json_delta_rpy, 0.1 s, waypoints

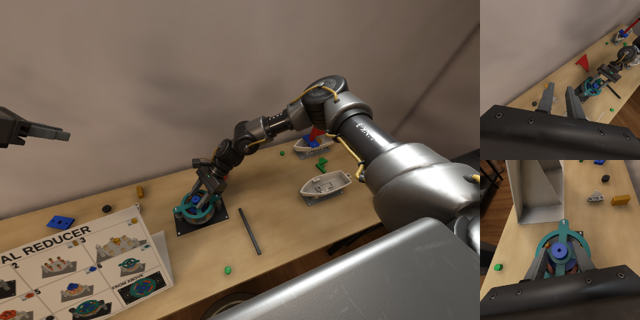R 496 -5 120, -17 69 -70, 97 24 1, 48. L 598 252 415, 41 -49 -77, -77 -64 0, 23. Base. Camera 124 -28 711, 62 -23 -75, -35 -94 0

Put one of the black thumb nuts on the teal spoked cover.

{"right": {"position": {"x": -4.2, "y": -15.3, "z": 35.1}, "rotation": {"roll": -0.1, "pitch": 0.1, "yaw": 0.0}}, "left": {"position": {"x": -0.3, "y": -0.7, "z": 0.4}}}
